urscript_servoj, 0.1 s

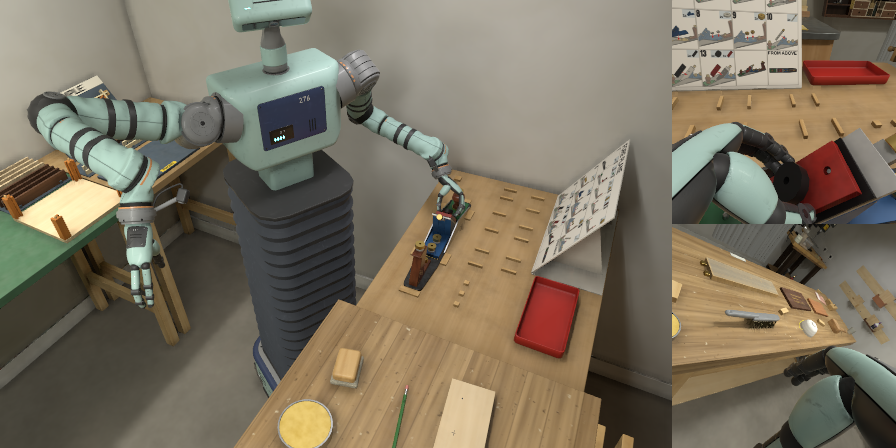R joints 30 114 -28 118 -122 73 -136, 394 -466 421, 1 0 -100, 87 -50 0, 81, tips 13 -10 103, 18 89 104, 3 90 105. L joints -40 24 21 109 81 -48 35, 213 430 75, 36 -61 -71, -72 -66 21, 38, tips 13 -14 104, 20 -65 106, 5 -65 105. Torso joints 432. Base. Camera 1144 -491 1081, -68 37 -63, 51 86 -5
servoj([0.5245, 1.9832, -0.4853, 2.0552, -2.1234, 1.2776, -2.3819]) # right
rq_move(0) # right
set_thumb([0.013, -0.010, 0.103]) # right
set_index([0.018, 0.089, 0.104]) # right
set_middle([0.003, 0.090, 0.105]) # right
servoj([-0.7022, 0.4251, 0.3723, 1.8983, 1.4196, -0.8390, 0.6023]) # left
rq_move(136) # left
set_thumb([0.013, -0.014, 0.104]) # left
set_index([0.020, -0.065, 0.106]) # left
set_middle([0.005, -0.065, 0.105]) # left
set_torso([0.432])
set_base([0.000, 0.000, 0.0000])

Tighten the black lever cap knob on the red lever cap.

servoj([0.5250, 1.9823, -0.4844, 2.0545, -2.1231, 1.2794, -2.3837]) # right
servoj([-0.6539, 0.4085, 0.3848, 2.0070, 1.1393, -1.1642, 1.3711]) # left
rq_move(135) # left
set_base([0.000, 0.000, -0.0001])
